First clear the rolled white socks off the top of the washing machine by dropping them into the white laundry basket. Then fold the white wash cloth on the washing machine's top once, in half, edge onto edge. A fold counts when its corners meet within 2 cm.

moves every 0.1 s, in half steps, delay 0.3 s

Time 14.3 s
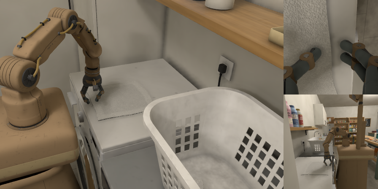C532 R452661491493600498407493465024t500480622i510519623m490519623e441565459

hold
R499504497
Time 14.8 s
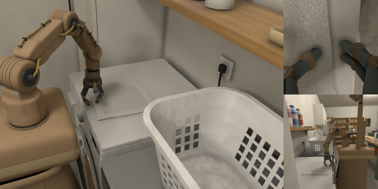C532 R452662491494600498407493465023t500481622i510519623m490519623e441566459

R469508481505500485500
R476510485509500476500
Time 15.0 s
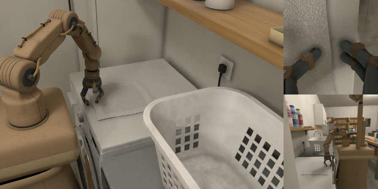C532 R451663491494600498407494465024t500480622i510519623m490519623e441566459

R483510488511500472500
R487510490511500472500t500502500
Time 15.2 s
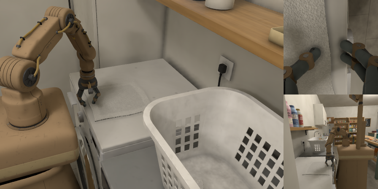C532 R447663489499600499406499465025t500479622i510519623m490519623e438564459

R486510492510500474500
R486510492511500476500t500504499
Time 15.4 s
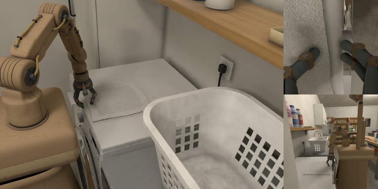C532 R445663488510599503407510465026t500478623i510519623m490519623e434561460

R488510492512500475500
R490510493512500473500t500505499
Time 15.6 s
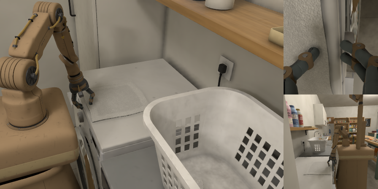C532 R444664488521598507409522466027t500478623i510519623m490519623e430560460

R490508493513500471500t500505499
R490508493513500471500
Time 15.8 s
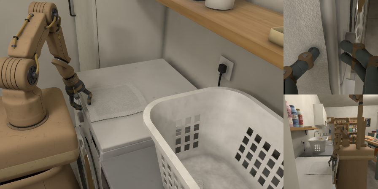C532 R443665487530595511411532467027t500478623i510519623m490519623e425561461

R492508494511500470500t500505499
R492506494511500470500
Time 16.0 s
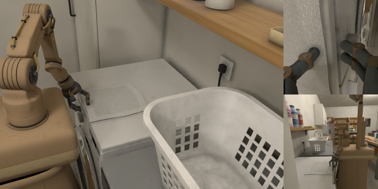C532 R442665487541590515416544468026t500478623i510519623m490519623e420563462

R494504495511500476500t500505499
R495502496508498482500
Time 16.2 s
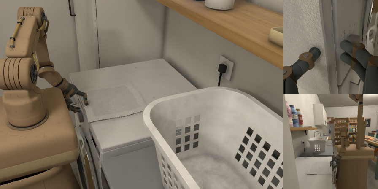C532 R441666486554582520423557471025t500479623i510519623m490519623e412567464

R499502497505498489500
Rt500503499
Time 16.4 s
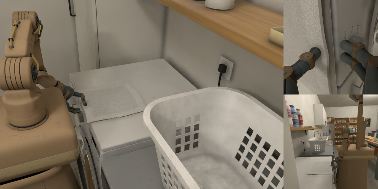C532 R440666486560577522428564473024t500480623i510519623m490519623e409569464

hold
hold
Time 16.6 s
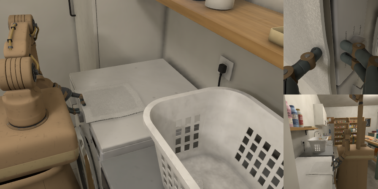C532 R439667486564572525432569474023t500481622i510519623m490519623e405572464

R503496499t500505500i500495500m500496500
R503494499i500494500m500495500
R504494500m500495500
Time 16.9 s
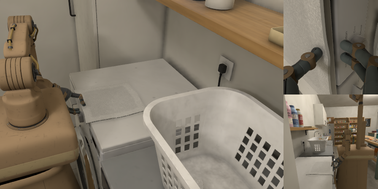C532 R439667486565572525433569474022t500482622i510519623m490519623e405573464

R504496500t500505500i500494500m500495500
R504496500t500505500i500494500m500495500
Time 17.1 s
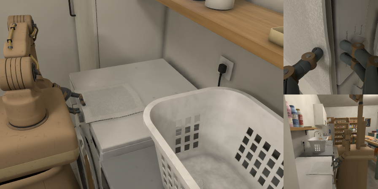C532 R439666486565572525433569474019t500484622i510517624m490518623e405572464

R504496500t500505500i500494500m500495500
R503496499t500506500i500494500m500495500
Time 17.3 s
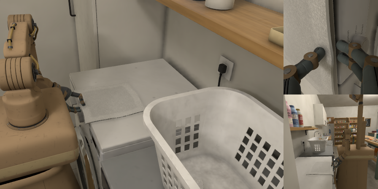C532 R440665486565572525433569474012t500486622i510513624m490514623e405572464

R503496499t500506500i500494500m500494500
Rt500507499i500494499m500494499
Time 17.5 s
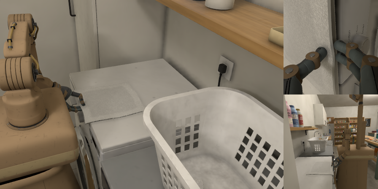C532 R440665486565572525433569474008t500488623i510510624m490512623e405571464

R503498499i500494499m500493499
Rt500503499i500494500m500492499
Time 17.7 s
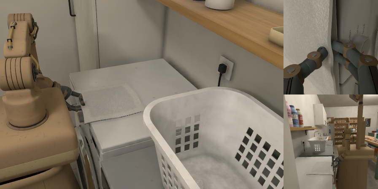C532 R440664486565572525433569474004t500490623i510506624m490511624e405571464

Ri500494499
Rt500503498i500495499m500491498
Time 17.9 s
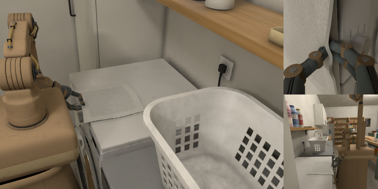C532 R440664486565572525433569474002t500491624i510505624m490510624e405571464

Rt500506498m500495498
Rt500511496i500493497m500492497
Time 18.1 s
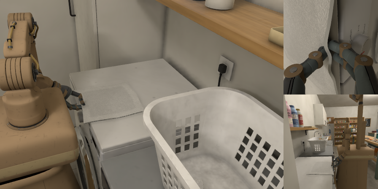C532 R440664486565572525433569474001t500490624i510503624m490509625e405570464

Rt500515493i500490495m500490495
R504498500499500502500t500517492i500489494m500487494
R510486502494502513500
R518474504491504524500
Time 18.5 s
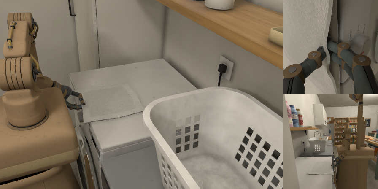C532 R440664486565572525433569474001t500489624i510502624m490507625e405570464

R526474505489502530500
R530478507488500532500
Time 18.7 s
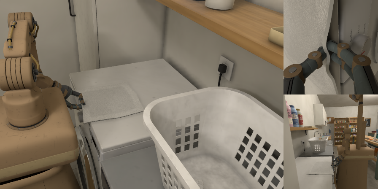C532 R440664486563573524431568474000t500490624i510501624m490507625e406570464

R529480509487500534500
R529484509485500533500
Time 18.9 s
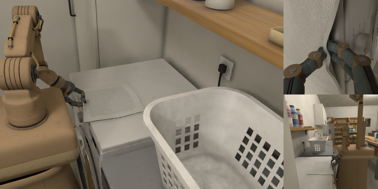C532 R442661487555581520424559472000t500490624i510502624m490506625e411564463

R533486510488500532500
R534488511489500530500
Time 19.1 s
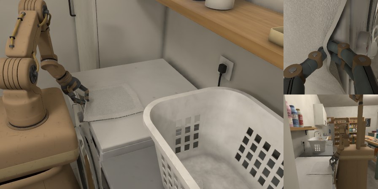C532 R445659487545588516417547470000t500490624i510502624m490506625e418559461

R536492512489500530500
R535496514488500532500
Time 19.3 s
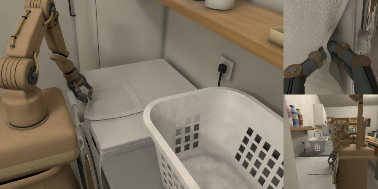C532 R448657488533594511412535468000t500491623i510502624m490506625e425556459

R530496511489498530500
R524496509492498527500
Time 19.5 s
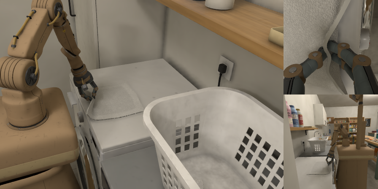C532 R452656490522597507409523467000t500491623i510502624m490506625e430555457

R514498504495498515500
hold
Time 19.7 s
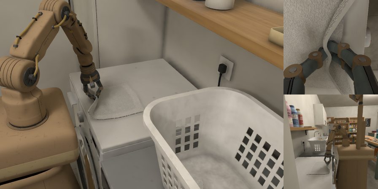C532 R455655491510599503406511467000t500491623i510501624m490506625e436558457

R501500498500500500500
hold
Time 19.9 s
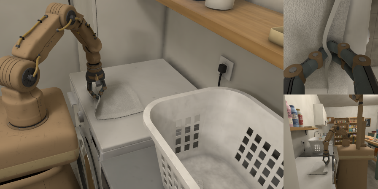C532 R458655492501600501406501466000t500491623i510501624m490506625e440560457

hold
R520498505
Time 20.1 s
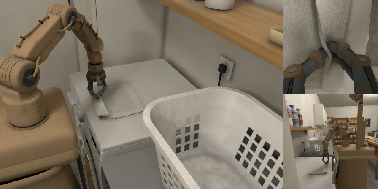C532 R458655492500600500406500466000t500491623i510501624m490506625e441561457

R539496511
R550496516
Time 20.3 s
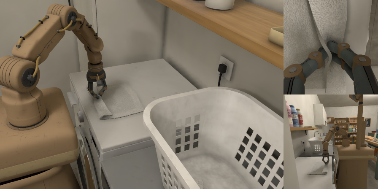C532 R458655492500600500406500466000t500491623i510501624m490506625e441561457

R555496519
R558498518500500500500
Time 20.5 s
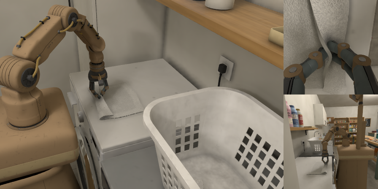C532 R462655494500600500406500466000t500491623i510501624m490506625e443563457

R557498519
R555498519502500495500
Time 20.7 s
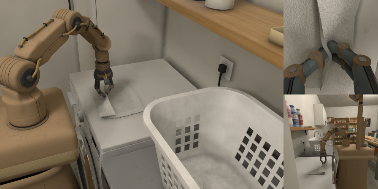C532 R468654496500600500406500466000t500491623i510501624m490506625e446567457

R555500519505500489500
R554504520508500482500
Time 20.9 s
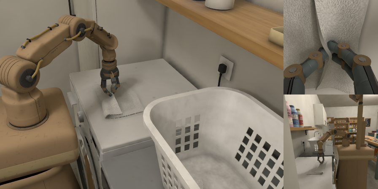C532 R472654497500600500406500466000t500491623i510501624m490506625e448570457

R553504520512500475500
R544504515509500476500
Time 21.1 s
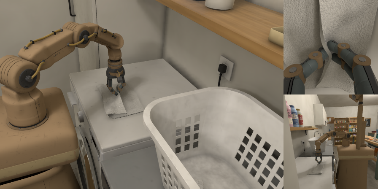C532 R478654499502600501406502466000t500491623i510501624m490506625e450575457

R533506510506500481500
R519504506505500489500
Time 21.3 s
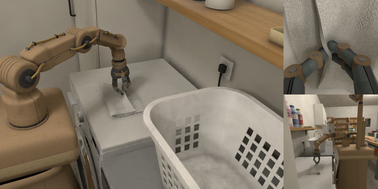C532 R485655501510599504407510466000t500491623i510502624m490506625e451580457

hold
hold
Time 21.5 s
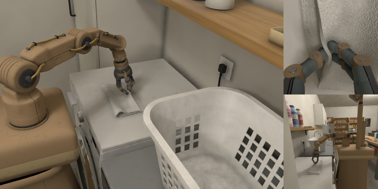C532 R489655503518598506408519466000t500491623i510502624m490506624e451581457

hold
hold
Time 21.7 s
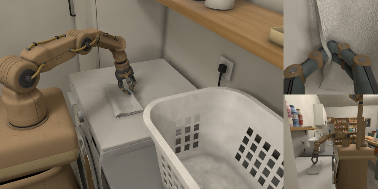C532 R491656504521597508408522467000t500491623i510502624m490506624e451581457

R498500504501494498500
R496500509502488496500
hold
R500500500
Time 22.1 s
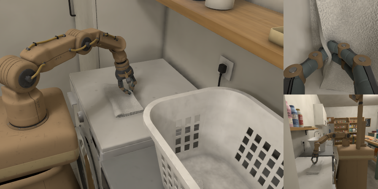C532 R491656504521597508408523467000t500491623i510502624m490506624e451581458

hold
hold
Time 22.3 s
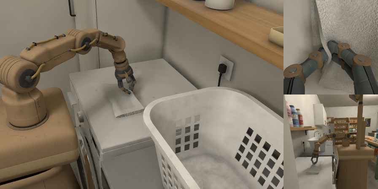C532 R490656505522597509411524462000t500491623i510502624m490506624e450581458

R501496498m500489495
R501494498t500507496i500498498m500497497
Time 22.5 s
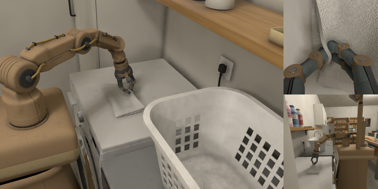C532 R490656505522597509411524462000t500491623i510502624m490506624e450581458

R501492498t500491499i500515500m500512499
R501490498t500480499i500526499m500522499
R499486497t500477499i500525499m500523499
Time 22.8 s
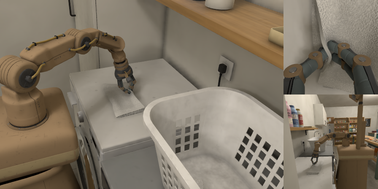C532 R490655505522597509411524462000t500491623i510502624m490506624e450581458

R499482497t500484500i500518500m500516500
R497468497498502504500t500493500i500509500m500507500
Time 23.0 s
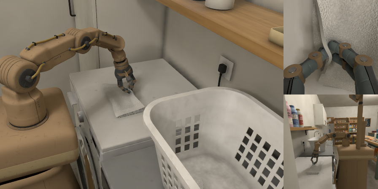C532 R490655505522597509411524462001t500490623i510505624m490508623e450580458

R492452494497506507500
R476436489496508509500
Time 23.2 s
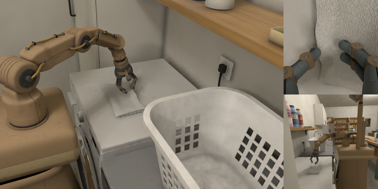C532 R490653505522597509411524462031t500476623i510521624m490523623e450579458

R460430482494506513500
R442436473494502517500
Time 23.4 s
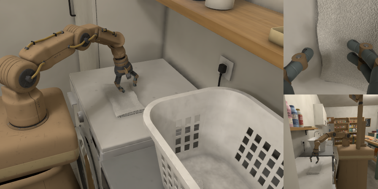C532 R490650505521597509410523463045t500469622i510528624m490529623e450577458

R430444470494500517500
R428448470493500516500
